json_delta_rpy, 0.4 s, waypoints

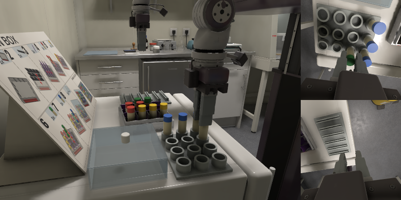R 451 -210 202, 0 0 -100, 1 -100 0, 22. L 376 216 80, 0 0 -100, 0 -100 0, 21. Base. Camera 577 602 276, -18 -92 -34, -98 20 0

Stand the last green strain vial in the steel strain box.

{"right": {"position": {"x": -0.3, "y": -0.9, "z": 0.0}}, "left": {"position": {"x": 7.4, "y": -7.4, "z": 62.7}, "rotation": {"roll": 0.3, "pitch": 0.2, "yaw": 0.5}, "grip": 0.18}, "base": {"forward": -0.1, "left": 0.1, "turn_left": 0.0}}
